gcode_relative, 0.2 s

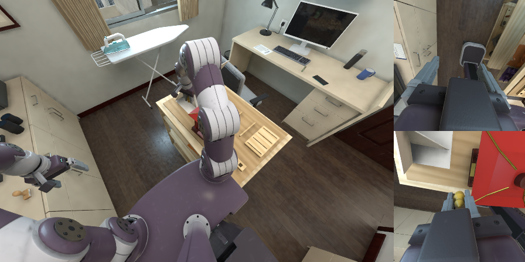R 464 -349 262, 5 -12 -99, -93 -37 0, 27. L 391 291 302, 0 0 -100, 0 -100 0, 94. Base. Head -38 60. Camera -5 -41 852, 39 -31 -87, -61 -79 0

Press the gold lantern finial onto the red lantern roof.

T1 G91 G1 X-35.1 Y-16.8 Z22.6 A0.0 B0.0 C0.0 S18.0
